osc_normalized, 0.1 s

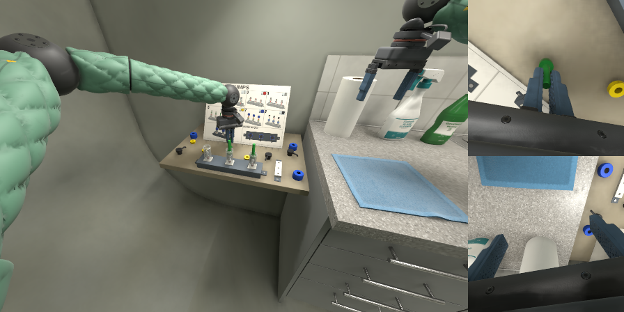R 599 -487 302, 0 0 -100, 0 100 0, 110. L 812 -42 49, 0 0 -100, -27 96 0, 10. Camera 149 -11 428, 81 -6 -58, -8 -100 0

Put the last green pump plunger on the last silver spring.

[0.000, 0.000, 0.000, 0.000, 0.000, 0.000, -1.00, 0.001, 0.000, 0.043, 0.000, 0.000, 0.000, 0.88]
